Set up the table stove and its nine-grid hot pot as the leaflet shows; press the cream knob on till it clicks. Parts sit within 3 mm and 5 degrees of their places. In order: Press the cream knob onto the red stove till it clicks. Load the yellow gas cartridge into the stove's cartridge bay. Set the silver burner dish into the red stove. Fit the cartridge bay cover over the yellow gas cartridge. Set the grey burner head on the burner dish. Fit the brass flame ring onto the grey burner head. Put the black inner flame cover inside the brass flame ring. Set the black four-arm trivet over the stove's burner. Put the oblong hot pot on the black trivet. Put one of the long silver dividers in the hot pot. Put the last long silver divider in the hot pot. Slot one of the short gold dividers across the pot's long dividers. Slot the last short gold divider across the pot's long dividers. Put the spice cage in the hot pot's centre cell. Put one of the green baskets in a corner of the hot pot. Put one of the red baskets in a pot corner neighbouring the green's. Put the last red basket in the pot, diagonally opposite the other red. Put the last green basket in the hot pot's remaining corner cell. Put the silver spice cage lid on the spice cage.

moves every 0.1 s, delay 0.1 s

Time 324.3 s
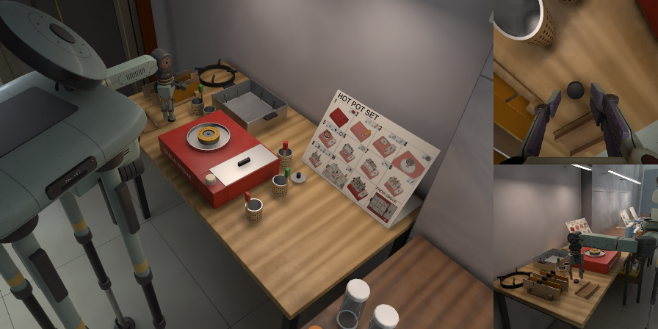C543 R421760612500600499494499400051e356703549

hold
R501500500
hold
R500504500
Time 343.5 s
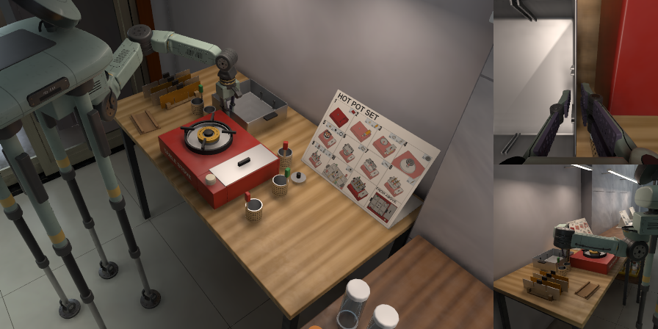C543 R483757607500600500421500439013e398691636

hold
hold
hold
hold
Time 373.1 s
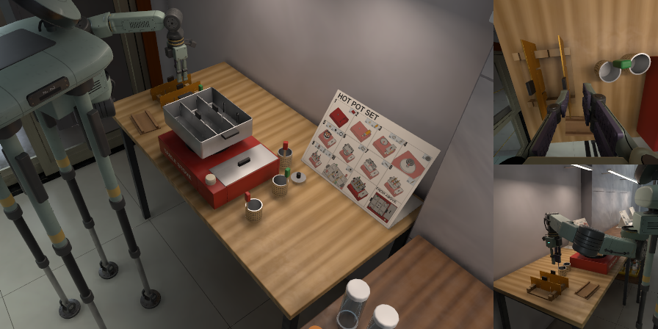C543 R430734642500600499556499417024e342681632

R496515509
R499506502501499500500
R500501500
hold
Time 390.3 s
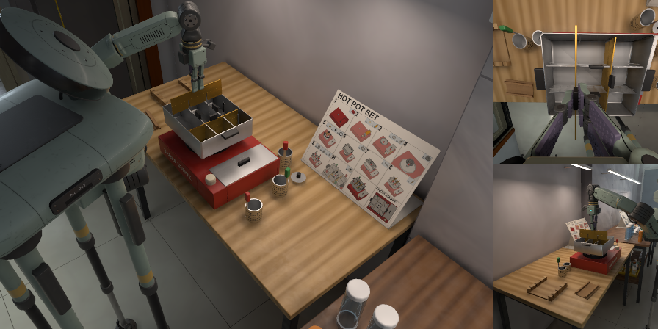C543 R458696562500600500561500421008e377667538

hold
hold
hold
R504503499
R507507497500501501500
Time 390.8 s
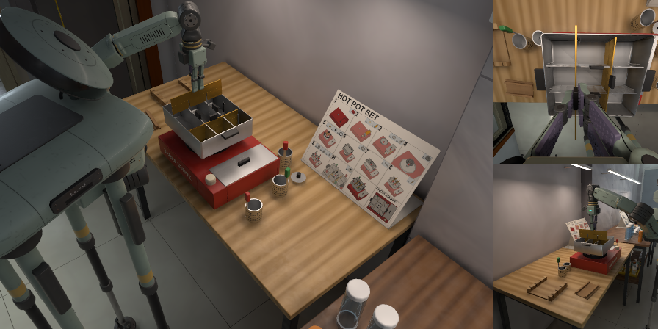C543 R458696563500600500561500421008e378667538

R506511497
R502514499
R500515500
R500514500
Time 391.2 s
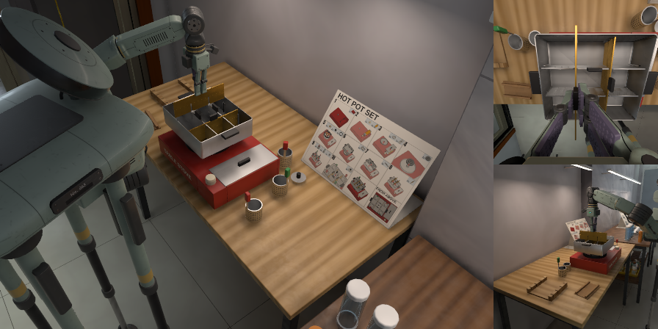C543 R460700562499600500560501420008e378669539

R500512500
R500510500
hold
hold
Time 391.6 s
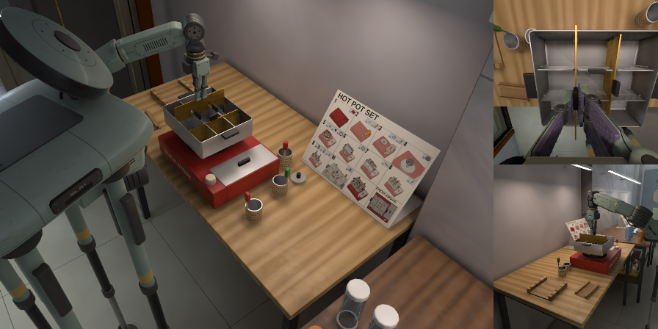C543 R460705562500600500560500420008e377671539

R500501500
hold
R500500500
R500495500
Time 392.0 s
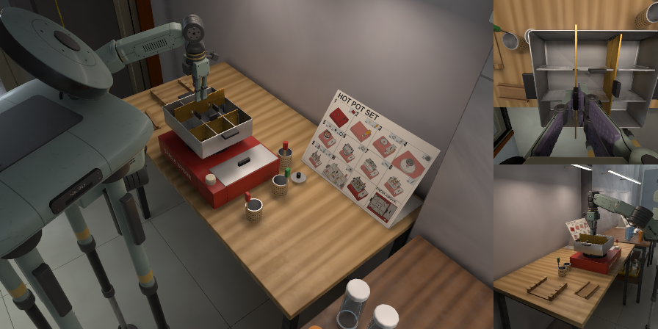C543 R460706562500600500560500420008e377671539

R500490500
R500490500
R500495500
hold
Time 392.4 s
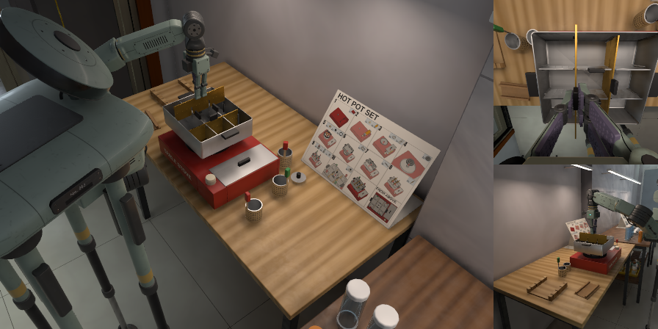C543 R460703562499600500560500420008e378670539

hold
R500502500500499501500
R500506501500499502500
R500508501500500502500
R500508500
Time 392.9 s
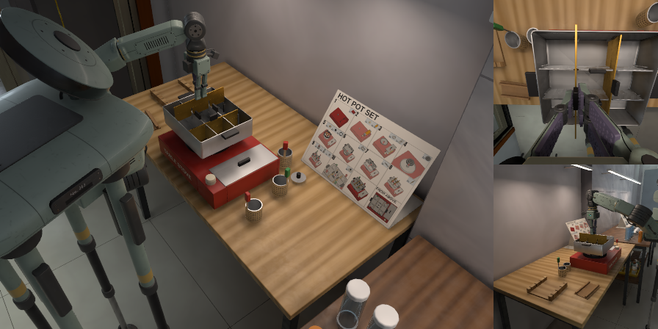C543 R460704562498600500561501421008e378670539

hold
hold
hold
R500495501
R500490500
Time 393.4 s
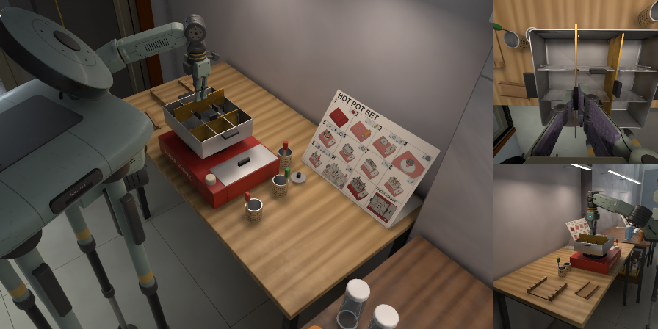C543 R460706562498600500561502421008e378670539

R500491500
R500495500
hold
hold
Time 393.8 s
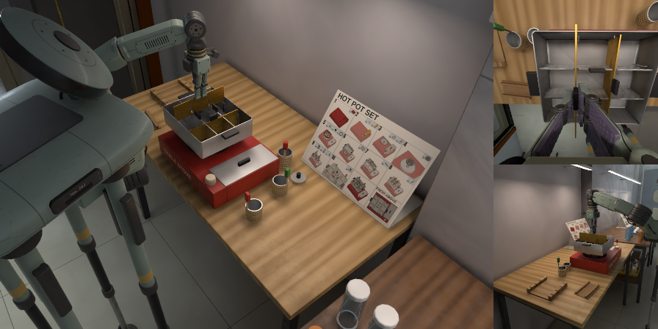C543 R460703562497600500561502421008e379669539

hold
R500502500498500501500
R500506500497500501500
R501508500
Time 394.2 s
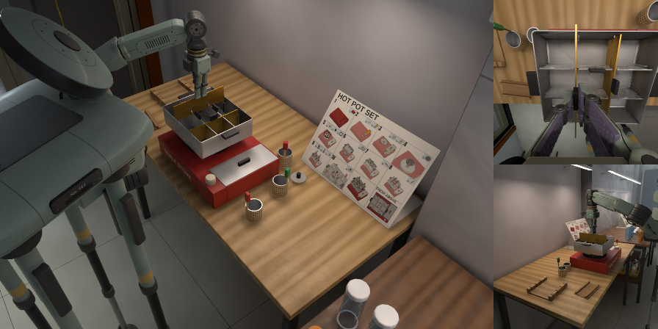C543 R460703562496600498561501421008e379669539

R500508500
hold
hold
hold
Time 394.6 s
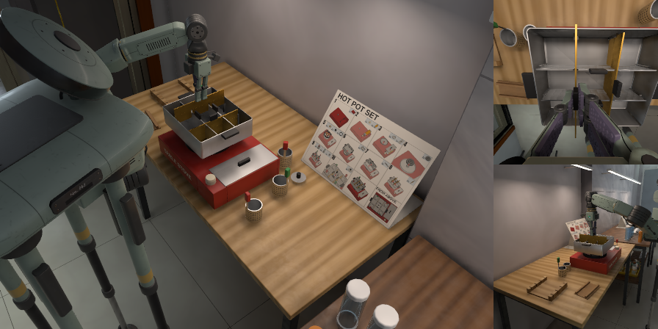C543 R460706562496600497561500421008e379671540

R500509499
R500518499
R500523500
R500520500
R500515500
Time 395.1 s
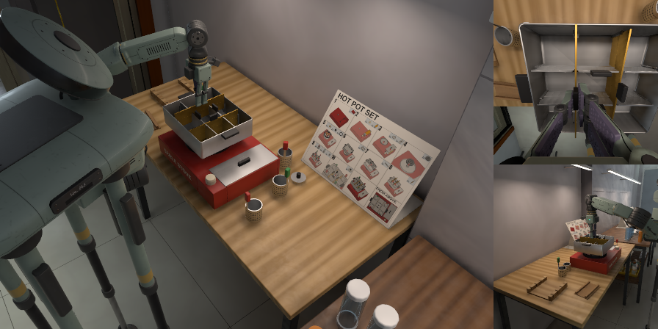C543 R460712562496600497561500421008e378673541

R500510500
hold
hold
R500501500500500500510
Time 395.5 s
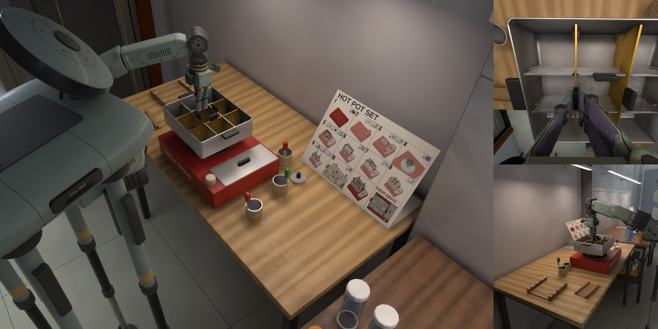C543 R460716562496600497561500421008e377675541

hold
hold
hold
R500498500
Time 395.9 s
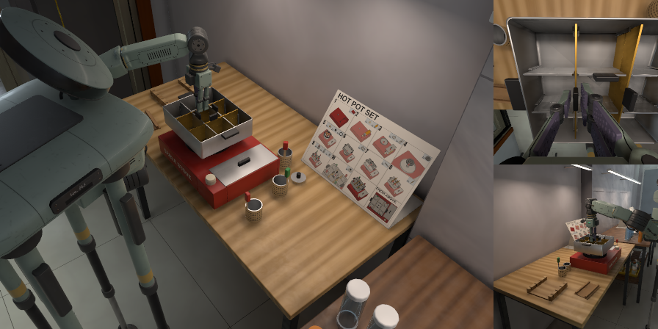C543 R460717562496600497561500421018e377675541

R500489500
R500479500
R500469502500501500500
R500465506500502500507
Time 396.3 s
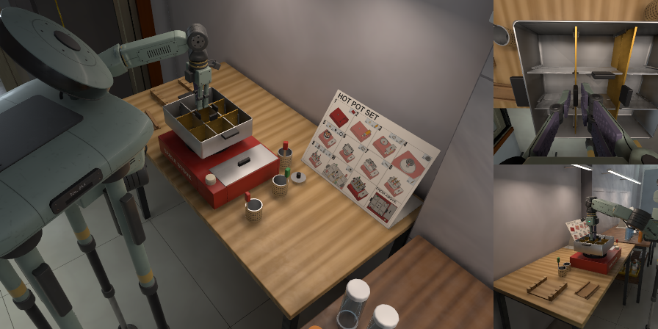C543 R460713562496600497561500421018e378673541

R501469514500505500500
R501478524500509500500
R502491537500514500500
R503502548501518499500
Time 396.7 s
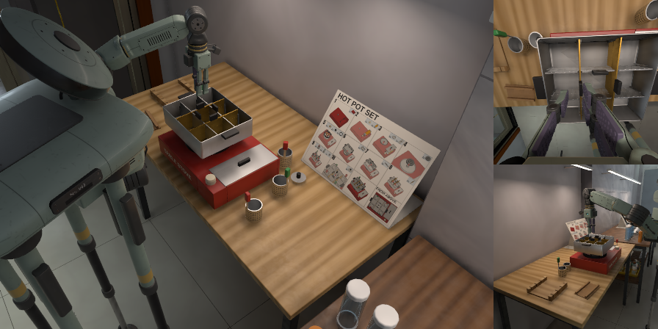C543 R461700567497600497555500416025e382669541

R504512555501521499500
R503519560501522499500
R503526559501522499500
R503531557502521498500
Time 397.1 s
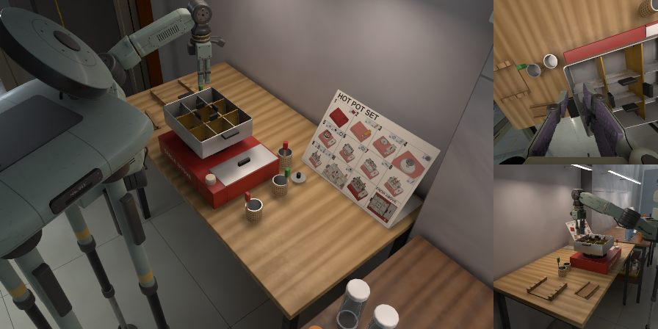C543 R462703589497600498530499405025e391675547

R503536550502519498500
R502541542502516499500
R502549532502513500500e508516506
R501556524502509500500e501518505
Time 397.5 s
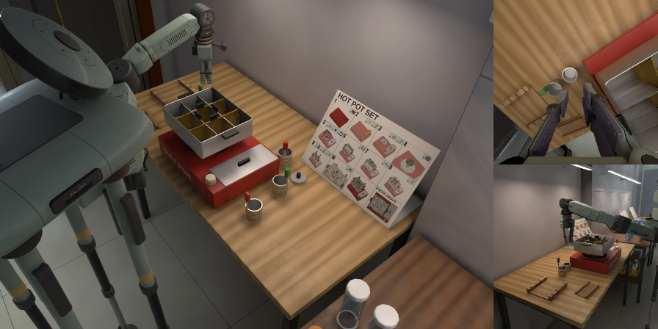C543 R463717609499600499504499400025e400683552

R500558515501505499500
R500558508501503499500
R500547503
R500534500
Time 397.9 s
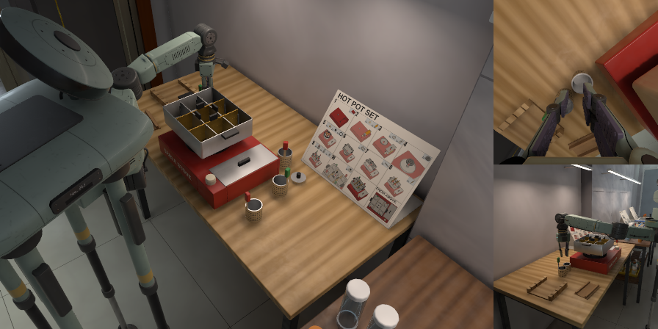C543 R463740616499600499494499400025e400692554

R500517500
R500508500
hold
hold
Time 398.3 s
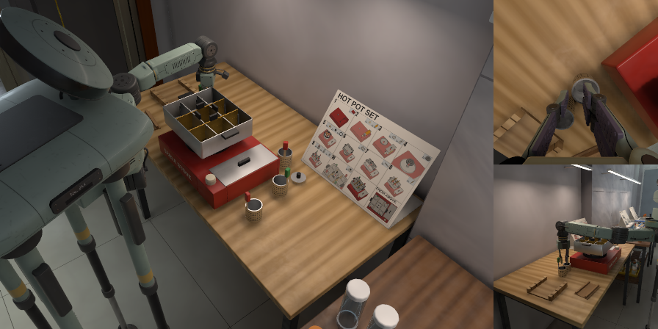C543 R463749616500600500494500400025e398697554

hold
R500506500
R500511499
R500514499
R500511500
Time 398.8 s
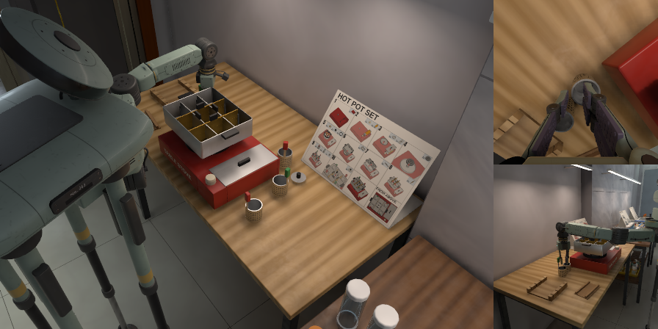C543 R463752616500600500494500400025e398698554

R500507501
hold
R500500500
R500499499499500500488
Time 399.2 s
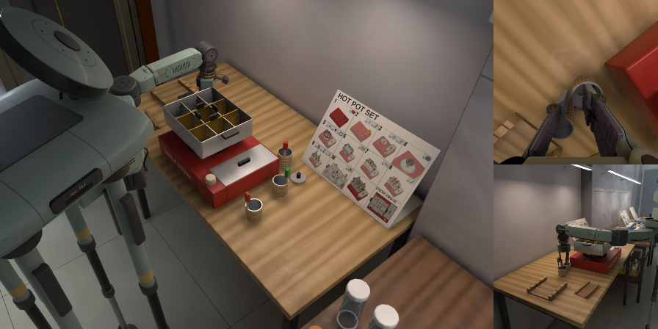C543 R463755616500600500494500400025e398699554

hold
R500500500
hold
hold
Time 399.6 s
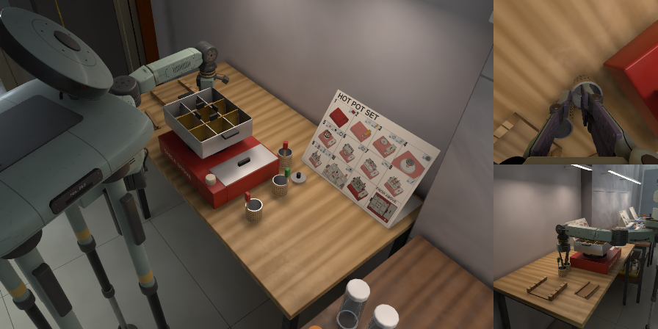C543 R463755616500600499494499400017e398699555

hold
R500500500500500500495
hold
hold
hold
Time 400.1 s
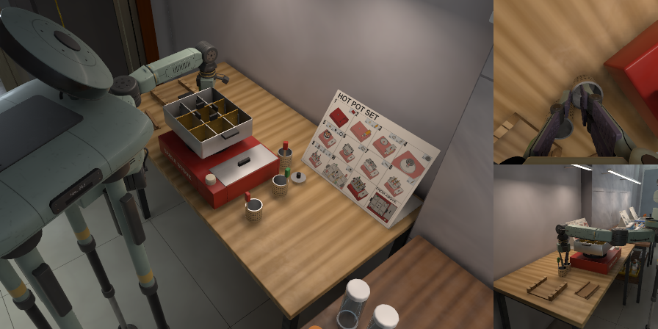C543 R463755616500600499494499400016e398699555

hold
R500486500
R500470500
R500450500
R500439500
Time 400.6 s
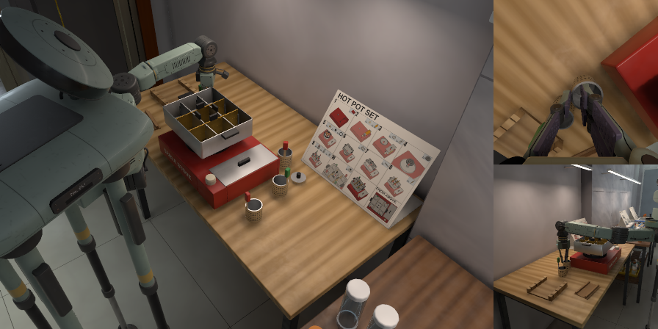C543 R463747616500600499494499400016e398697554

R501430500
R501430498
R501430493500500500500
R501435486
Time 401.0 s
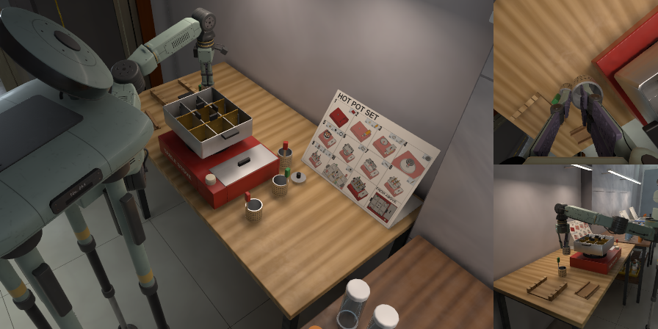C543 R463719616500600499494499400016e404684552

R501445475
R502455465
R503467451500499500500
R504478440499499500500
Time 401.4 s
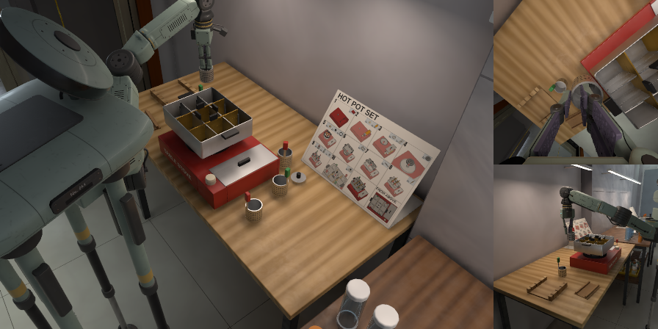C543 R464697604500600500494500400016e404672548

R504488431
R504496429498499500500
R504502431498498500500
R503505437
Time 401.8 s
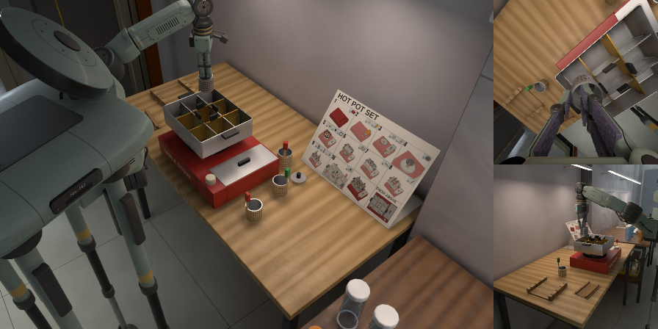C543 R466693577500600501496501400016e391667543

R503508450
R502509465
R501507482498499500500
hold
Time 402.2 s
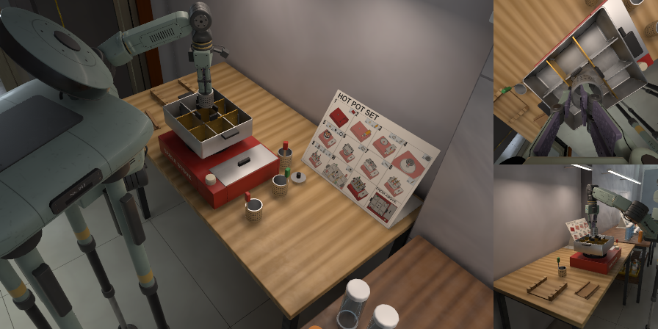C543 R467695559500600500497500400016e385665540

R500502499
hold
hold
hold
